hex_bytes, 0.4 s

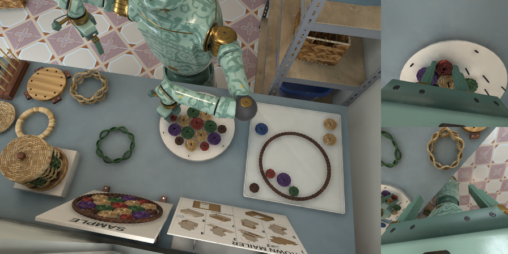R -401 860 743, 0 100 -1, -68 0 73, 110. L -96 1096 532, 0 100 -1, 64 1 77, 38. Base. Camera 1140, -1 92 40, 100 1 0

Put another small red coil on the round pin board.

8008008008008008000007FE80287A800800800B76800800800
